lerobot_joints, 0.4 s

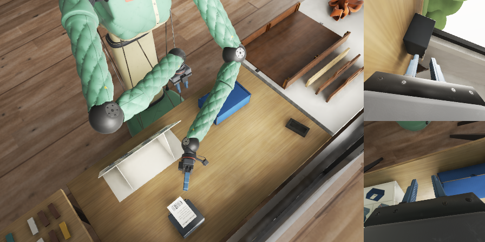R joints 78 21 -122 132 49 -77 120, 404 19 146, 14 0 -99, -3 100 0, 36. L joints 47 9 -89 71 -64 -28 34, 829 -267 78, 74 -67 -10, 14 1 99, 29. Torso joints 901. Base. Camera 1163 -440 1333, -43 25 -87, 57 82 -5
{"right_j1.pos": 77.9, "right_j2.pos": 20.8, "right_j3.pos": -121.5, "right_j4.pos": 132.0, "right_j5.pos": 48.6, "right_j6.pos": -77.0, "right_j7.pos": 120.1, "right_grip.pos": 33, "left_j1.pos": 46.7, "left_j2.pos": 9.4, "left_j3.pos": -88.6, "left_j4.pos": 71.2, "left_j5.pos": -63.5, "left_j6.pos": -28.1, "left_j7.pos": 34.5, "left_grip.pos": 27, "t1.pos": 901.3, "forward.pos": 0.0, "left.pos": 0.0, "turn_left.pos": 0.0}

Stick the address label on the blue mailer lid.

{"right_j1.pos": 77.8, "right_j2.pos": 20.8, "right_j3.pos": -121.5, "right_j4.pos": 132.0, "right_j5.pos": 48.7, "right_j6.pos": -77.0, "right_j7.pos": 120.1, "right_grip.pos": 33, "left_j1.pos": 46.7, "left_j2.pos": 6.2, "left_j3.pos": -87.9, "left_j4.pos": 67.0, "left_j5.pos": -64.8, "left_j6.pos": -27.2, "left_j7.pos": 35.6, "left_grip.pos": 27, "t1.pos": 901.3, "forward.pos": 0.0, "left.pos": -0.1, "turn_left.pos": 0.0}
